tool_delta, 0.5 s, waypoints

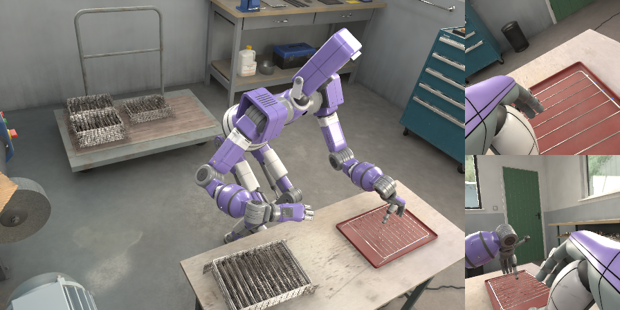R 363 983 979, 57 61 55, 82 -46 -34, 36, tips 15 21 124, 21 72 126, 4 72 125, -12 73 122. L 818 1123 1117, 6 99 -12, -87 0 -50, 86, tips 15 4 124, 21 -97 125, 4 -98 125, -12 -98 121. Base. Camera 1738, 6 60 80, 100 -10 0

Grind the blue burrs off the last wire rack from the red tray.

R500500500500500500501t500500500m500500500r500501500 L497500525500500500499i500501500m500500500r500501500 B500500500
